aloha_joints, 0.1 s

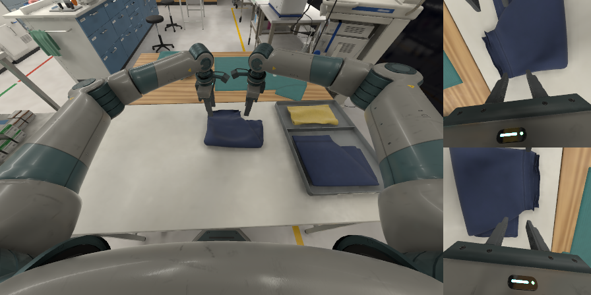R joints 87 28 -91 88 -100 82 -20, 711 -128 927, 17 3 -98, 97 -17 17, 51. L joints 80 19 -79 83 -106 88 -38, 709 49 926, 15 -8 -98, -97 17 -16, 50. Torso joints 702. Base. Head 0 54. Camera 130 0 1417, 58 0 -82, 0 -100 0
[1.395, 0.339, -1.373, 1.454, -1.856, 1.542, -0.663, 0.39, 1.523, 0.483, -1.580, 1.528, -1.753, 1.424, -0.348, 0.40, 0.702, 0.000, 0.000, 0.000, 0.000, 0.951]

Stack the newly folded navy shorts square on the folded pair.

[1.380, 0.384, -1.372, 1.616, -1.858, 1.577, -0.517, 0.39, 1.519, 0.559, -1.582, 1.705, -1.759, 1.438, -0.282, 0.40, 0.702, 0.000, 0.000, 0.000, -0.001, 0.951]
